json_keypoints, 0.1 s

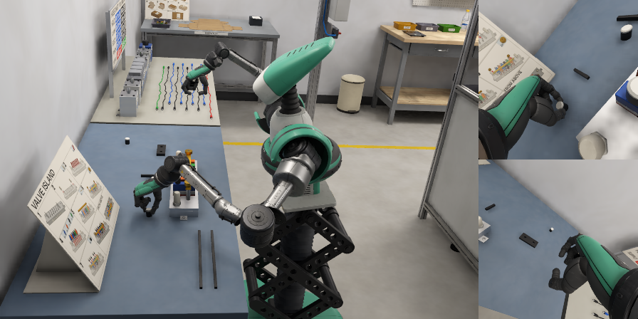R 380 -418 224, 0 2 -100, 100 0 0, 16, tips 17 25 106, 17 68 108, 7 44 74, -10 40 66, -21 39 59. L 535 169 24, 0 0 -100, -95 32 0, 5, tips 14 -31 124, 18 -58 125, 7 -43 73, -10 -40 64, -21 -39 58. Base. Camera 421 1564 897, -11 -89 -44, -99 9 7
{"right": {"points": [379.2, -420.3, 344.0, 361.7, -418.4, 224.0, 397.5, -418.5, 224.1], "thumb": [17.2, 25.2, 106.3], "index": [17.4, 68.2, 107.9], "middle": [6.6, 43.7, 73.6], "ring": [-9.7, 40.0, 66.2], "little": [-21.5, 39.4, 59.3]}, "left": {"points": [535.0, 168.2, 144.3, 523.3, 172.7, 24.3, 546.5, 164.8, 24.3], "thumb": [13.6, -30.9, 123.7], "index": [18.1, -57.7, 125.3], "middle": [6.5, -43.3, 72.7], "ring": [-9.6, -40.4, 64.4], "little": [-21.0, -39.4, 58.1]}, "base": [0.0, 0.0, 0.000]}

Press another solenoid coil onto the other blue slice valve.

{"right": {"points": [379.1, -420.3, 344.1, 361.6, -418.4, 224.0, 397.5, -418.4, 224.1], "thumb": [17.2, 25.2, 106.2], "middle": [6.6, 43.7, 73.3], "ring": [-9.8, 39.9, 65.5], "little": [-21.0, 39.5, 59.4]}, "left": {"points": [535.1, 168.2, 146.6, 525.5, 171.9, 26.6, 544.4, 165.5, 26.6], "thumb": [20.9, -70.9, 103.2], "index": [23.9, -20.7, 102.3], "middle": [6.5, -43.3, 69.8], "ring": [-9.6, -40.4, 61.5], "little": [-20.9, -39.4, 55.7]}}
